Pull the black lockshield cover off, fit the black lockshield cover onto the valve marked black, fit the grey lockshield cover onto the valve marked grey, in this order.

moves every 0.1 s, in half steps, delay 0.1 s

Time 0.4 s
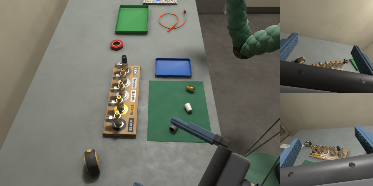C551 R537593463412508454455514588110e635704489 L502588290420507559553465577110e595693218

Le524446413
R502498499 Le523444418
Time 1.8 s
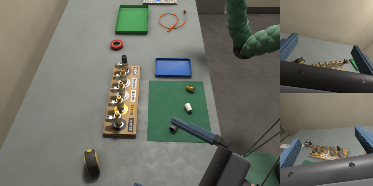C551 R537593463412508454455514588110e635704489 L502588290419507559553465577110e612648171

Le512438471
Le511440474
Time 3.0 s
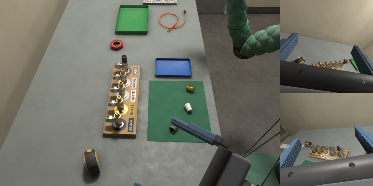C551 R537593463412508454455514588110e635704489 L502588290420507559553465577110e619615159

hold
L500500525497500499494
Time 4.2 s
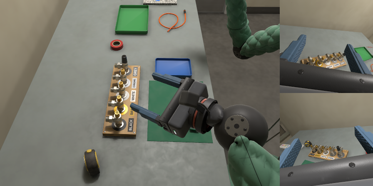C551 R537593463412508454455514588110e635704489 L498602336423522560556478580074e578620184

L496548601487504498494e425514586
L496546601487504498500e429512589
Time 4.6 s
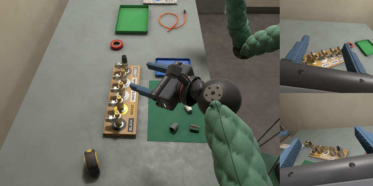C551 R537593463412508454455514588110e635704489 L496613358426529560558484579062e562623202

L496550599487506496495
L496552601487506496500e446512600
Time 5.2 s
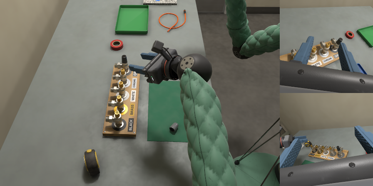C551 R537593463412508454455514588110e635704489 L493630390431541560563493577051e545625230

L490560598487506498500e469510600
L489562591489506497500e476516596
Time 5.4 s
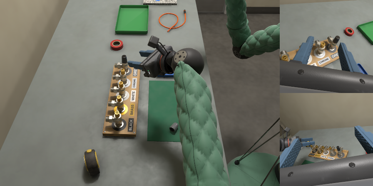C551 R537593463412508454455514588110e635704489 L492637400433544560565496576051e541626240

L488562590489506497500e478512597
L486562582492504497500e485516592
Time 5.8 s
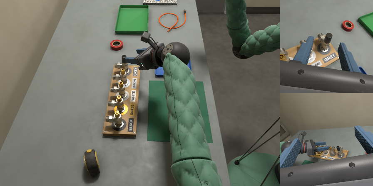C551 R536593463412508454455514588110e635703489 L488650418436550559567499574051e537628259

L487524523
L495512507
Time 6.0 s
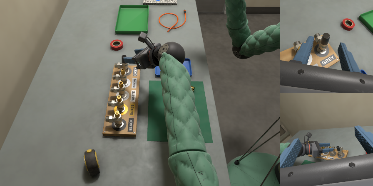C551 R536593463412508454455514588110e635703489 L486654423437550559568500573051e536630264

L500500500
hold
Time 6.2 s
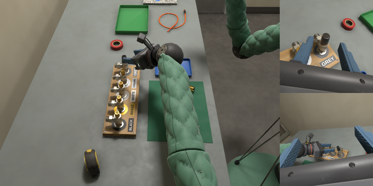C551 R537593463412508454455514588110e635703489 L486656423437550559568500573051e536631266

hold
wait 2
L504496498
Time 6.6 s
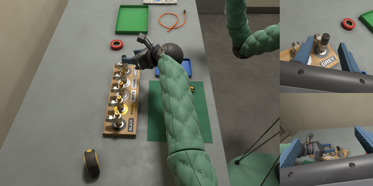C551 R537593463412508454455514588110e635703489 L486655424437550559568500573051e536631266

L504494495
hold
hold
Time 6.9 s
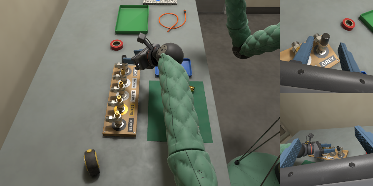C551 R537593463412508454455514588110e635703489 L486655423437550559568500573051e536631266

hold
L493506508
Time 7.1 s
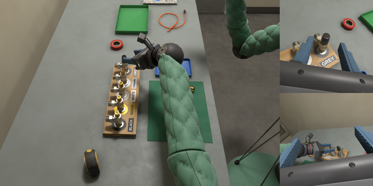C551 R537593463412508454455514588110e635703489 L486655423437550559568500573051e536631266

L484516517
L478524523
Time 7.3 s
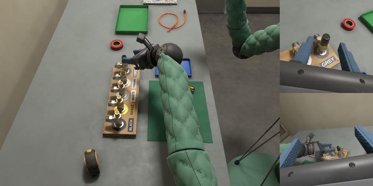C551 R537593463412508454455514588110e635703489 L485656424437550559568500573051e536631266

L478522523e500512534
L479520520503500501500e499508532
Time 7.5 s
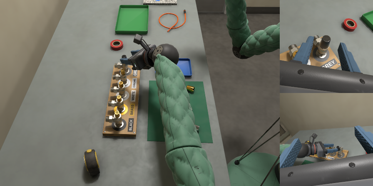C551 R536593463412508454455514588110e635703489 L482659427437550559568500573051e536633269

L480518517
L487514514
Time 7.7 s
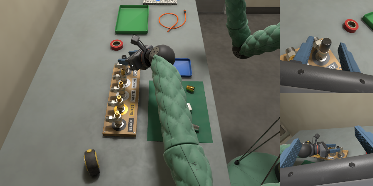C551 R536593463412508454455514588110e635703489 L480662429437550559568500573051e536633271

L495506507
hold
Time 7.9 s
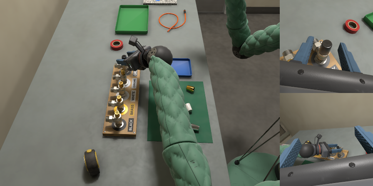C551 R537593463412508454455514588110e635703489 L478663430437550559568500573051e536634273

hold
L501496497500500500460
L501496497500500500460
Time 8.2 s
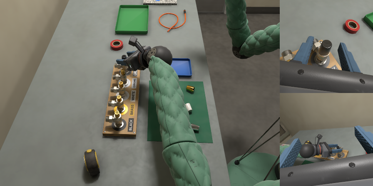C551 R537593463412508454455514588110e635703489 L478664431436550559568500573051e536635274

L502496499500500500460
L502496499500500500461
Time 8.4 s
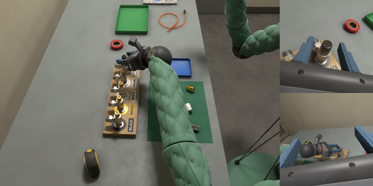C551 R537593463412508454455514588110e635703489 L478663431437550559568500573039e536635274

hold
hold
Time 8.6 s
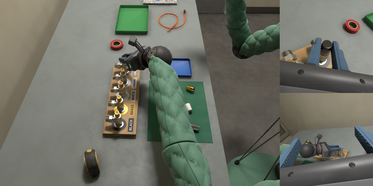C551 R537593463412508454455514588110e635703489 L478663431437550559568500573021e536635274

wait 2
L502490499
L502482499
L502470499
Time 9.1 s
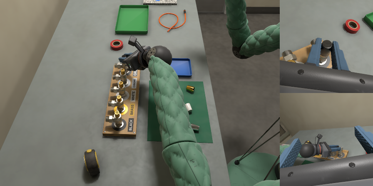C551 R536593463412508454455514588110e635703489 L478663431437550559568499573021e536635274

L504458498
L504452498
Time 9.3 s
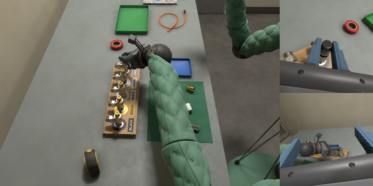C551 R536593463412508454455514588110e635703489 L478661431437550559568500573021e536633274

L502456499e493474508
L502468499
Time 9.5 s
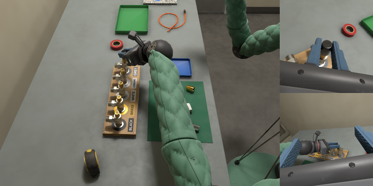C551 R537593463412508454455514588110e635703489 L478656430437550559568500573021e535631274

hold
hold
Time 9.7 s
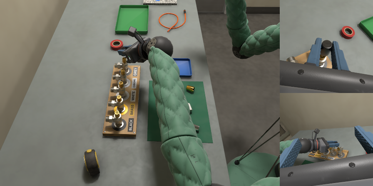C551 R537593463412508454455514588110e635704489 L478653431437550559568500573021e535628274

hold
L500488475
L500482448
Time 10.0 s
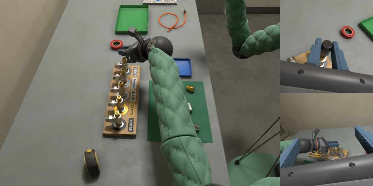C551 R536593463412508454455514588110e635703489 L478653431437550559568500573021e535628273

L496480414e506488429
L495484395e510484411
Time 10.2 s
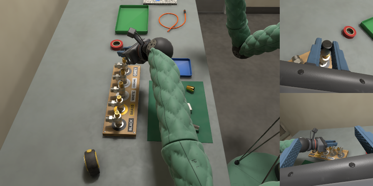C551 R536593463412508454455514588110e635703489 L478652426436550559568500573021e535628269

L493488384e516488401
L495492383e522496400
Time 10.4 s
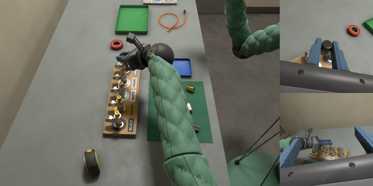C551 R537593463412508454455514588110e635703489 L477650416436550559568500573021e536626259

L493494384e526494403
L494496386e529486404
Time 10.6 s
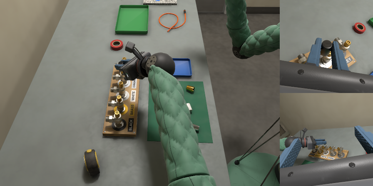C551 R537593463412508454455514588110e635704489 L477650404436550559568500573021e539626248

L493500382e533486404
L494500381e539492403
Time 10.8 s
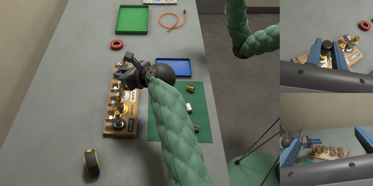C551 R537593463412508454455514588110e635704489 L476650392437550559568500573021e542624237

L493506384e542494408
L495512395500498500500e540494421
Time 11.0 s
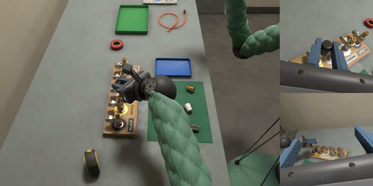C551 R537593463412508454455514588110e635704489 L475650380436550559568500573021e547623226

L496518423
L498520454500500500500
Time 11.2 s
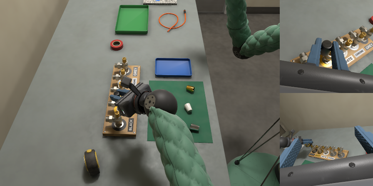C551 R537593462412508454455514588110e635704489 L474652369436550559568500574021e551623217

L501520481
L502520490
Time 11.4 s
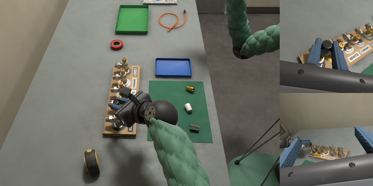C551 R537593463412508454455514588110e635704489 L474654364436550559568500574021e554623213

L504514498
L502508499
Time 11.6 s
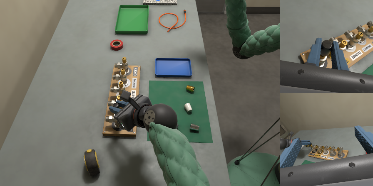C551 R536593463412508454455514588110e635704489 L474656363436550559568499574021e555625213

hold
hold
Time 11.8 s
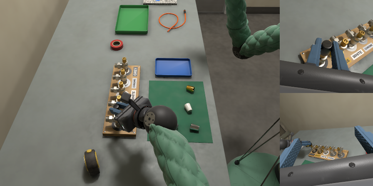C551 R536593463412508454455514588110e635704489 L474657363436550559568499574021e555626213

L504496498
hold
hold
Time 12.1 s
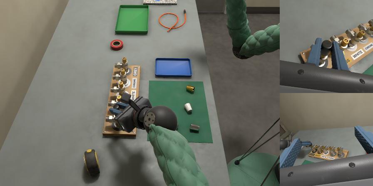C551 R537593463412508454455514588110e635704489 L474658363436550559568500574021e555626213

hold
hold
L502496499
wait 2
L502500499
L502504499
